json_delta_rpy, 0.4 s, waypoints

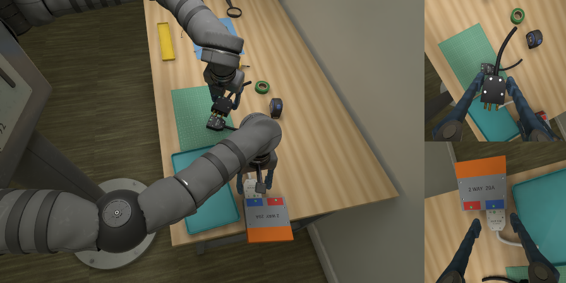R 695 -70 868, 13 -15 -98, -98 -15 -10, 73. L 603 167 988, 12 27 -96, 90 -43 0, 54. Camera 536 -323 1561, 4 51 -86, 100 0 4

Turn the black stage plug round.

{"right": {"position": {"x": -24.7, "y": 19.5, "z": 23.2}, "rotation": {"roll": 7.1, "pitch": -6.7, "yaw": 24.6}, "grip": 0.67}, "left": {"position": {"x": -0.4, "y": -0.1, "z": 0.2}, "grip": 0.36}}
